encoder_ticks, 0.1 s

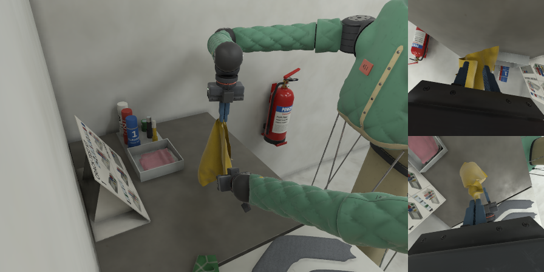R joints 80 30 -77 112 84 -100 -7, 679 0 362, 0 0 -100, -100 4 0, 2. L joints 84 47 -119 111 -33 14 -83, 667 51 141, 6 -85 -53, 100 7 0, 32. Torso joints 859. Base. Camera 915 818 838, -17 -82 -55, -98 18 3
2957,2389,1168,3325,3007,907,1969,2,3009,2581,691,3309,1677,2211,1099,32,859,0,0,2048

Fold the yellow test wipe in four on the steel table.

2957,2388,1168,3325,3006,907,1969,0,3008,2577,690,3308,1676,2207,1101,32,859,0,0,2048
